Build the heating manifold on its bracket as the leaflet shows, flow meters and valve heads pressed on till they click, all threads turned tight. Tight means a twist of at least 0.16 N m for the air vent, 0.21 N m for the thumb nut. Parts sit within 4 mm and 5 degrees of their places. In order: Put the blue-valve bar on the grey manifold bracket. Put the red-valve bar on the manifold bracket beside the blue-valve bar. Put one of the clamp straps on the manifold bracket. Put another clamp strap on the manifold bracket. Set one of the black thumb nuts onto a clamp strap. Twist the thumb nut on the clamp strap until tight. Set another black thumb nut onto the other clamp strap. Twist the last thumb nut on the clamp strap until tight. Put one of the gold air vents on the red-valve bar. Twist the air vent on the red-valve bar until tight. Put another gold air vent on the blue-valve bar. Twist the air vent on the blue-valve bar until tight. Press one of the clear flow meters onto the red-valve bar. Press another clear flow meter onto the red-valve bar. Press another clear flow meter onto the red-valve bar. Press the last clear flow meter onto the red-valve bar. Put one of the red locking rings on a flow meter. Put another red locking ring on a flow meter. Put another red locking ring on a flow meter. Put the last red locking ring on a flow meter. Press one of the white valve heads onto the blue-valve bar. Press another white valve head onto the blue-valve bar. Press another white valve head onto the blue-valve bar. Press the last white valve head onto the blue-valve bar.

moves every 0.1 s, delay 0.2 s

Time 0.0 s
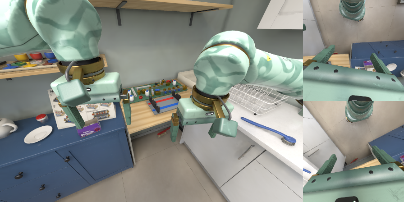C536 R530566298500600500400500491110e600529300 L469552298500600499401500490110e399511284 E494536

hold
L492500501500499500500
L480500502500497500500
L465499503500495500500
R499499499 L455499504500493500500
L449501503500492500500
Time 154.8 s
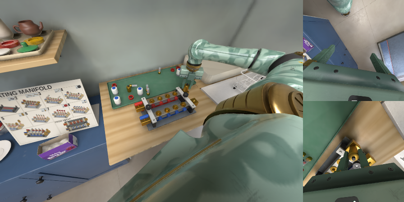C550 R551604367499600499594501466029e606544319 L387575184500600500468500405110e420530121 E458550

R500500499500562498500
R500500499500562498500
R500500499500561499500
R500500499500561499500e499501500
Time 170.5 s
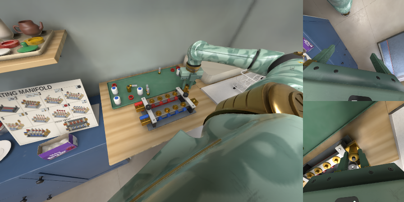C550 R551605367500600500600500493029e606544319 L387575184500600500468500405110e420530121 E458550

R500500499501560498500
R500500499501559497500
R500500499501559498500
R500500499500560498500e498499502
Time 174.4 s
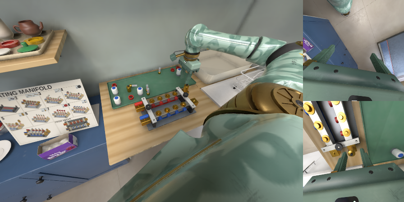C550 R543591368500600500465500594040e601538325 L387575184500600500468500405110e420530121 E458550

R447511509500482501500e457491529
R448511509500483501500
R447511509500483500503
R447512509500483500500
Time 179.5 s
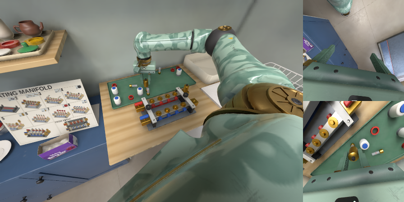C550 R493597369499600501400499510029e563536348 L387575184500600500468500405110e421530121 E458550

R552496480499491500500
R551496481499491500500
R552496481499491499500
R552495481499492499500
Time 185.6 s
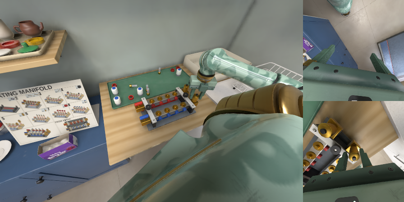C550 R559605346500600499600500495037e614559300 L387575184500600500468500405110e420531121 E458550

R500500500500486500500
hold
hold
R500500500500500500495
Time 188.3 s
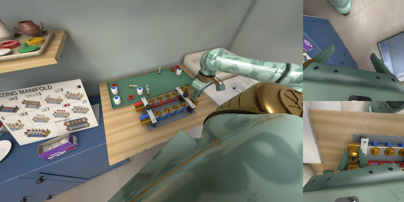C550 R560605346500600499414499450029e616547301 L387575184500600500468500405110e420531122 E458550

R500500501502562498500
R500500501501563498500e499492503
R500500501501563498500
R501500501501562497500e500492503
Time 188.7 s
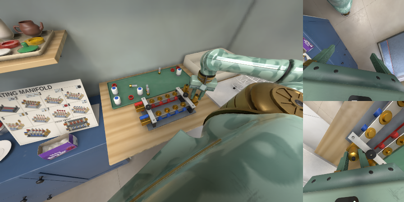C550 R559605346499600500407499536029e616543301 L387575184500600500468500405110e420531121 E458550

R501500501501557497510
R501500501500536498508
R501500500500509499500e498502502
R500499500499476500500
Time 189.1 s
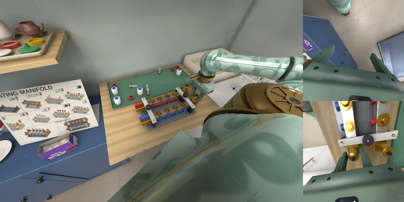C550 R559606347499600501464499593039e616540302 L387575184500600500468500405110e420531121 E458550

R500499499499452500500e501506499
R500499500499440501500e500508499
R500500500499438501500
R500501500499439501500e501508500
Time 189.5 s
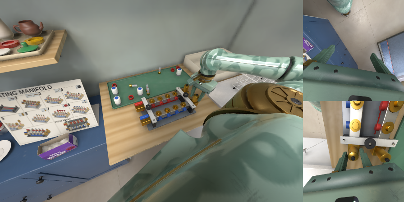C550 R559605346500600500429500571037e616541302 L387575184500600500468500405110e420531121 E458550

R500500500499439501500
R500500500499438501500e499508499
R500499500499439501500e499511499
R500500500499438501500
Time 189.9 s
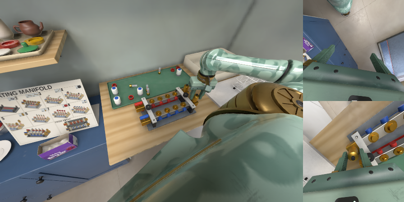C550 R560605346500600500400500490037e616544301 L387575184500600500468500405110e420531121 E458550

R500500500499439501500e499509499
R500500499499438500500
R500499500500438501500e498510499
R500500500499439501500e499512498
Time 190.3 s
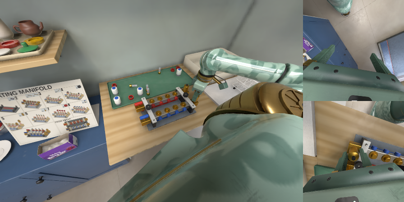C550 R559605346500600500445499416037e616547301 L387575184500600500468500405110e420531121 E458550

R500500500499438501500
R500500500499439501500e498511499
R500500500499438501500
R500499500500440501500e498513497
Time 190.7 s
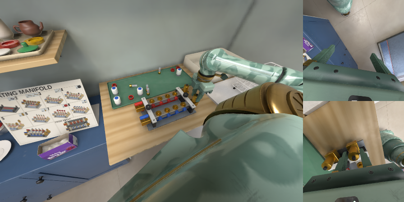C550 R560605346500600500530500405037e615551300 L387575184500600500468500405110e420531121 E458550

R500499500500439501500e497513498
R499500500499439501500e497513499
R500500500499439500500e496514499
R500500500499438501500
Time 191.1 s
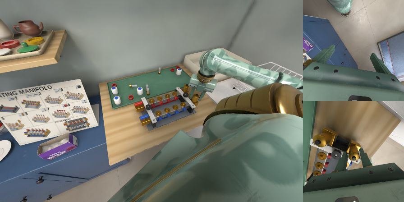C550 R559605346500600500593500463037e615557299 L387575184500600500468500405110e420531121 E458550

R500500500499442501495e496515498
R500500500500463500500
R500499500500486500495
R500499500
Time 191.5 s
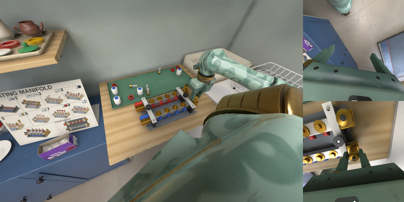C550 R559605346500600500590500543032e613562299 L387575184500600500468500405110e420531121 E458550

R499499500500501500495
hold
hold
hold
R500499499501525500500e501494500
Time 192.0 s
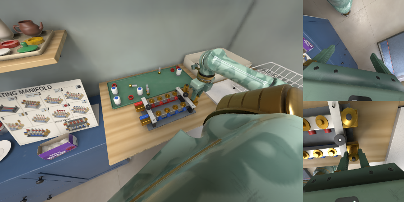C550 R559605346500600500588500548029e613563299 L387575184500600500468500405110e420531121 E458550

R500499499501550500500e504487500
R500499499501561499500e504485502
R499499499501563499500
R499499499501563498500e503485504
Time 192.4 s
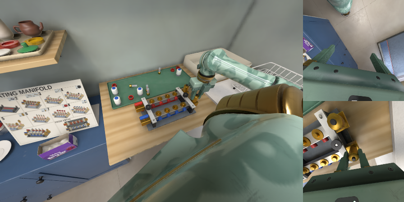C550 R560605346500600500600500506029e613561299 L387575184500600500468500405110e420531121 E458550

R499500499501563498500
R499500499500562498500e502486504
R499500499500563498500e502486504
R499500499500562499500e501489503
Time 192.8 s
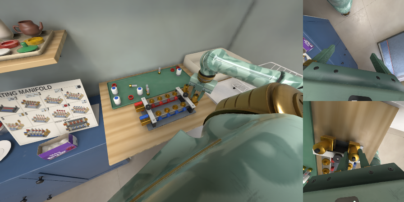C550 R560605346499600501567501426029e615555299 L387575184500600500468500405110e420531121 E458550

R499500499500563499500
R498500500500564499500e500488505
R498500500500564499500
R499500500500563499500e500492503
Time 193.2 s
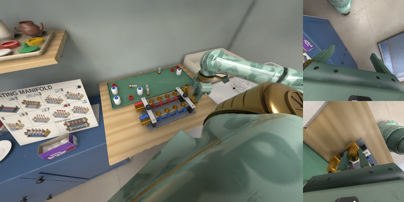C550 R560605346500600500485500401029e616551300 L387575184500600500468500405110e420531121 E458550

R499500500501562499500
R499500501501563499500e500493502
R499500501501563499500
R499500501501563498500e500492503
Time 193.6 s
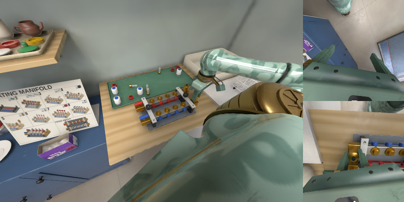C550 R560605346499600500414499449029e616546301 L387575184500600500468500405110e420531121 E458550

R500500501501562498500
R500500501501562498500e499492503
R500500501501562497500
R501500501501562497500e500492503
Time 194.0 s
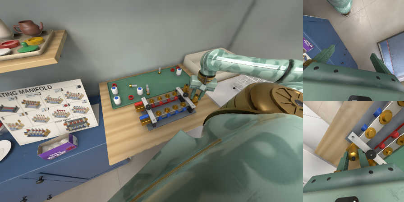C550 R559605346498600499407499536029e616543301 L387575184500600500468500405110e420531121 E458550

R501500501501558498510
R501499500500536498508e499498502
R501499499499508499500
R500500500499476500500
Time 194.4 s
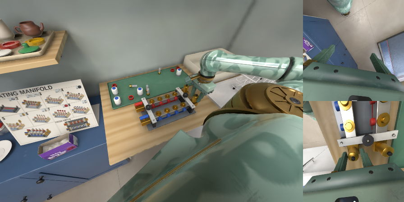C550 R559606347499600501464499593039e616540302 L387575184500600500468500405110e420531121 E458550

R500500500500452500500e500505500
R500500500500440500500
R500500500499439501500e501508499
R500500500498439501500
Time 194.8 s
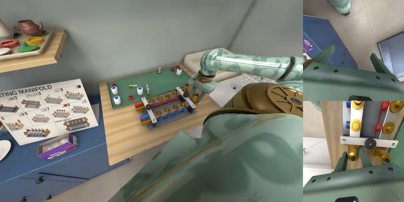C550 R560605346500600500429500570037e616541302 L387575184500600500468500405110e420531121 E458550

R500499500499438501500e500508500
R500500499499439501500e499509498
R500500500499439501500
R500500500499439501500e498509500
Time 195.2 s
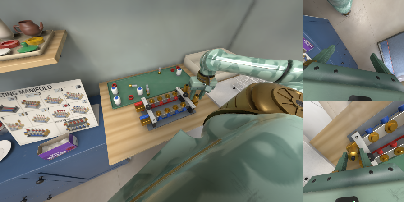C550 R560605346500600500401500490037e616543301 L387575184500600500468500405110e420531121 E458550

R500500500499438500500
R500500500499439501500e499509499
R500500500499438501500e499512498
R500499500499439501500
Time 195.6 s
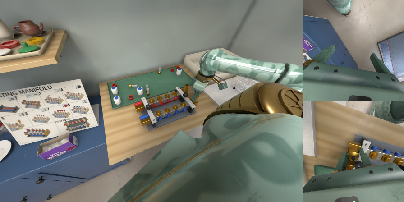C550 R559605346500600500445500417037e616547301 L387575184500600500468500405110e420531121 E458550

R500499500499439501500e499509499
R500500500499439501500e499511498
R500500500500438501500e498514497
R500500500500439501500
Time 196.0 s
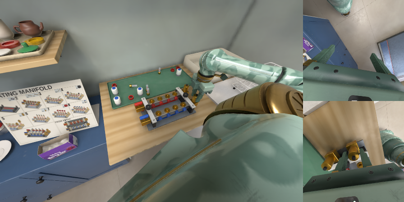C550 R559605346500600499530499405037e615551301 L387575184500600500468500405110e420531121 E458550

R500500500499439501500e498512498
R500500500499438501500e496514499
R500499500499439501500e496516498
R500499500499440501500
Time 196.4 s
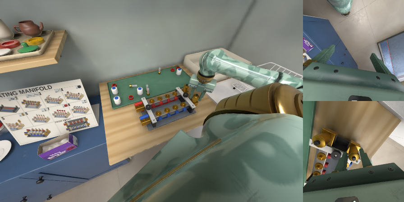C550 R560605346500600500593500463037e615556300 L387575184500600500468500405110e420531121 E458550

R500500500499443501495e496513499
R500500500500463500500
R500500500500485500495
hold
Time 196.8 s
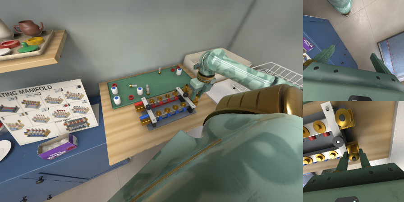C550 R560605346500600500590500543032e613561299 L387575184500600500468500405110e420531121 E458550

R499499500500500500495
hold
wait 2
R500500500501525500500e501495500
R500500500501550500500e503490500
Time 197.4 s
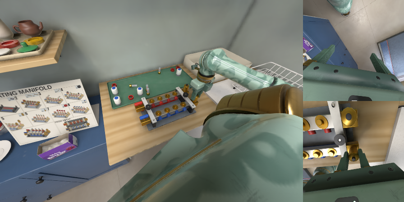C550 R560605346500600500588500548029e613562299 L387575184500600500468500405110e420531121 E458550

R500500499501561499500e504486501
R500500499501561499500e504486501
R499500499501563498500e503486503
R499500499501562498500
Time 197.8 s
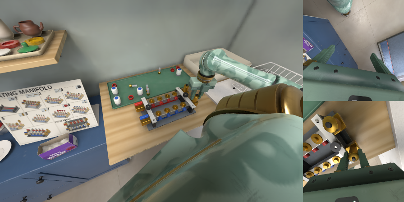C550 R560605346499600500600501495029e614559299 L387575184500600500468500405110e420531121 E458550

R499500499500561498500e502484505
R499500499500562498500e501487505
R499500499500562498500
R499500499500562498500e501488504
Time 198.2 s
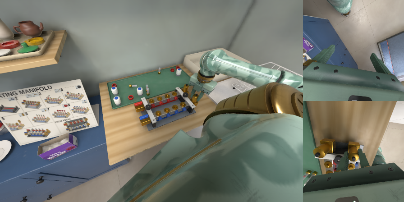C550 R560606347499600500558501419029e615554299 L387575184500600500468500405110e420531121 E458550

R499500500500563499500
R499500500500563499500e500492503
R499500500501562499500
R499500500501562499500e500490503
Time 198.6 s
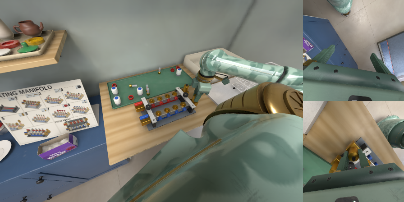C550 R560606346500600500474500404029e616549300 L387575184500600500468500405110e420531121 E458550

R499500500501561499500e500492502
R499500501501562499500
R499500501501561498500e500492502
R500500501501562498500
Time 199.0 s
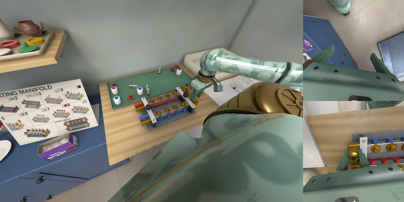C550 R560605346499600499408499460029e616545301 L387575184500600500468500405110e420531121 E458550

R500500501501561498500e500492502
R500500501501562497500e499494503
R501500501501562497500
R501500500501557497510e499494503
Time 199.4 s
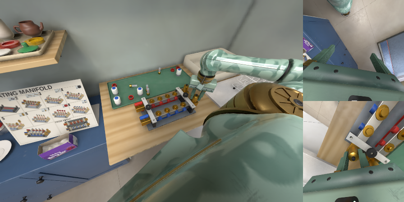C550 R559606346498600500411499546029e616542301 L387575184500600500468500405110e420531121 E458550

R501500500500535498508
R501500500500508499500
R501500500500477500500
R500499500499454500500e500506500
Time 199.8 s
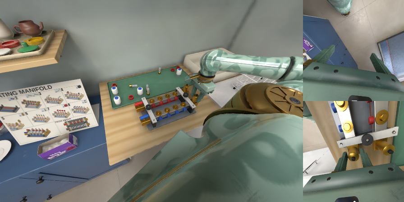C550 R559606346499600500466500594037e616540302 L387575184500600500468500405110e420531121 E458550

R500499500499443500500
R500500500499441501500e501508499
R500500500499440501500
R500500500499440501500e500506500
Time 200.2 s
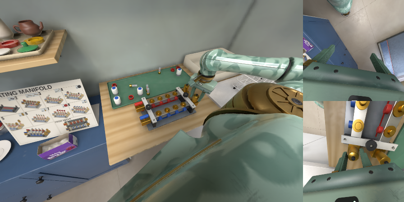C550 R560605346500600500423500564037e616541302 L387575184500600500468500405110e420531121 E458550

R500500500499441501500e499509498
R500499500499441501500
R500499500499441501500e499509499
R500500499499441500500
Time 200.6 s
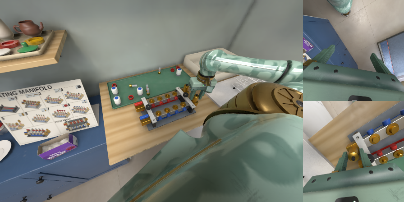C550 R559606346500600500401500484037e616544301 L387575184500600500468500405110e420531121 E458550

R500500500499441501500e499510499
R500500500499441501500
R500500500499441501500e499509499
R500500500500441501500e499509498
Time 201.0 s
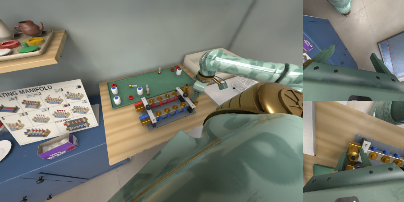C550 R560606346500600500447500415037e616548301 L387575184500600500468500405110e420531121 E458550

R500500500500441501500e499511497
R500499500499441501500e498511499
R500500500499441500500
R500500500499441500500e498511499
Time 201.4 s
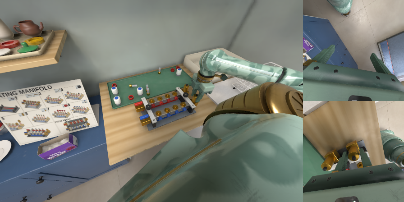C550 R559606346500600500529500404037e615552300 L387575184500600500468500405110e420531121 E458550

R500500500499441501500
R500499500499440501500e498514497
R500500500499441501500e497516497
R499500501500445501495
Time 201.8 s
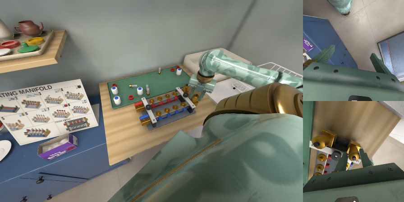C550 R559606346500600500591500459037e615556300 L387575184500600500468500405110e420531121 E458550

R500500500500465501500
R500499500500486500495
R500499500
R499499500500500500495
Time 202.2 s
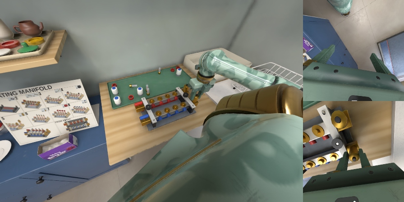C550 R559606346500600500596500530032e614561299 L387575184500600500468500405110e420531121 E458550

hold
hold
R499499500500501500500
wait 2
R500499499500524500492e500497501
R500499499501548499500e502492501
R499499499501559499500
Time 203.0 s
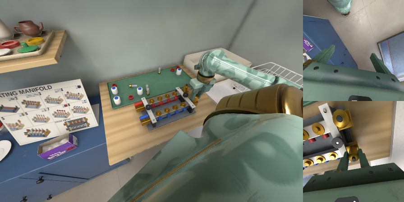C550 R560606346500600500596500529029e613561299 L387575184500600500468500405110e420531121 E458550

R499500499501560499500e503485503
R499500499501560498500e503487503
R499500499501561498500e502488503
R499500499500560498500e502486504
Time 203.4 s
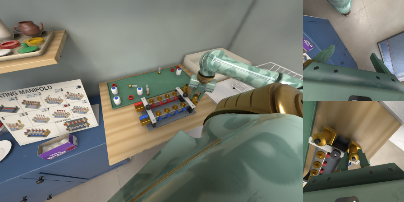C550 R559606347499600500586501449029e614556299 L387575184500600500468500405110e420531121 E458550

R499500499500560498500e501487505
R499500499500560498500
R499500500500559499500e500490504
R499500500500560499500
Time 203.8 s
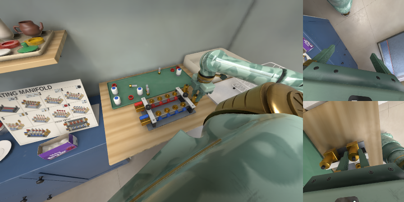C550 R560606346500600501517501401029e615552300 L387575184500600500468500405110e420531121 E458550

R499500500500561499500e500492503
R499500500500560499500
R499500500501560499500e499493503
R499500500501561498500
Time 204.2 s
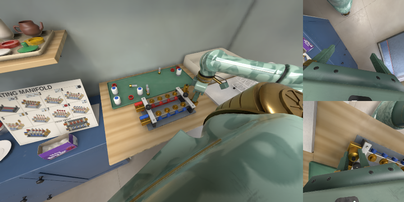C550 R560606346499600500437500422029e616548301 L387575184500600500468500405110e420531121 E458550

R499500501501559498500e500492503
R500500501501559498500
R500499501501561498500e500493502
R500500499501562498500
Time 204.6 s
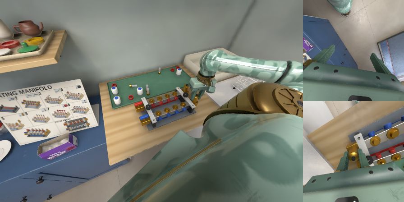C550 R559606346499600500400499496029e616544301 L387575184500600500468500405110e420531121 E458550

R500500499501562498500e500493502
R500500499501561498500
R500500500500557498500e499494503
R501500500500537498500
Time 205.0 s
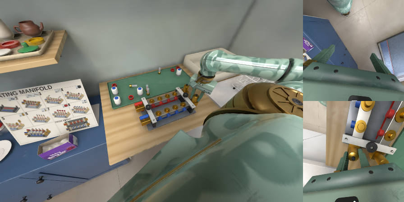C550 R559606347498600500432499573030e616542302 L386575184500600500468500405110e420531122 E458550

hold
hold
R500500500499502499500
hold
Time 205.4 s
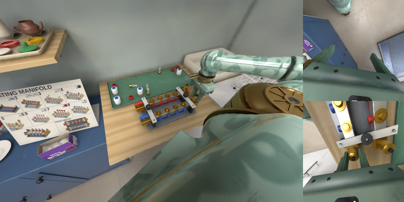C550 R559606346499600501467499594029e616539301 L387575184500600500468500405110e420531121 E458550

hold
R501500500499502499510
R501500500499502499508
hold
hold
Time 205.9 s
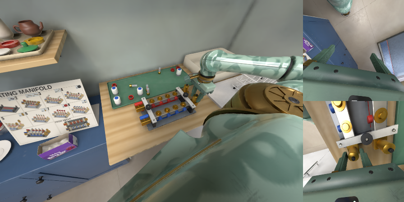C550 R560606346499600501468499595039e616539302 L387575184500600500468500405110e420531121 E458550

hold
hold
R500486500
R498472501500499500500
R489464505500491500500e495497510
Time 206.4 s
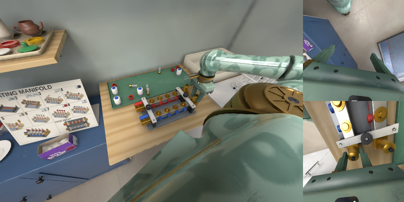C550 R560606346500600500469500595037e616539302 L387575184500600500468500405110e420531121 E458550

R477467510500480500500
R464485516500469500500
R454503520499460500500
R450513521499456500500
